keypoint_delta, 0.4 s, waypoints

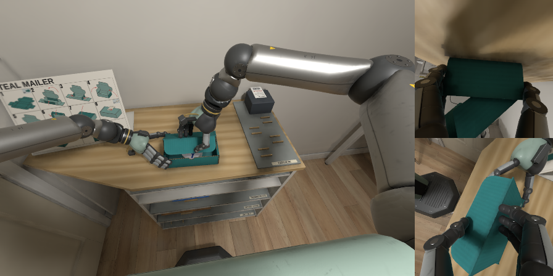R -56 460 371, -43 90 -7, -56 -20 80, 55, tips 0 -37 145, 23 35 146, 0 35 146, -23 35 147. L -169 561 408, 80 59 8, -10 0 99, 126, tips 0 79 142, 23 -73 146, 0 -77 145, -23 -76 146. Base. Head -8 50. Camera 607, 0 77 64, 100 0 0

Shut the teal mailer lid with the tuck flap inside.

R504528499493505519502494532t500500500i500500500m500500500r500500500 L500500500501499495499500505t500487505i500510502m500509503r500507502 B500500500 E500500
